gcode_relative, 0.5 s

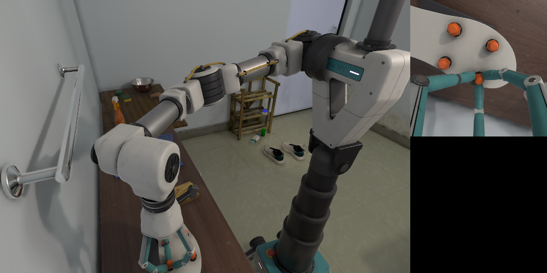R 582 177 176, 0 0 -100, 3 100 0, 12, tips 0 -12 199, 12 6 200, -10 7 199. Base. Camera 585 476 701, -24 -81 -54, -96 29 0

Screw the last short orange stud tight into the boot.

G91 G1 X-0.5 Y0.8 Z0.5 A0.0 B0.0 C-0.3 S26.2
M100 (thumb) 0.0 -6.1 0.4
M100 (index) 7.7 4.6 -0.3
M100 (middle) -5.7 3.6 0.4
